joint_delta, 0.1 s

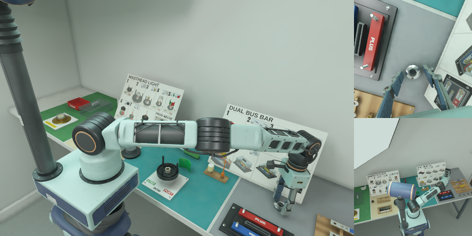R joints -101 -76 -126 50 -55 74 22, 375 -573 28, -1 0 -100, 86 51 0, 64. Torso joints 399. Base. Camera -348 -497 712, 76 43 -49, 51 -86 4

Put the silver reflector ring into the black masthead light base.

R500500500500500500500475 B500500500
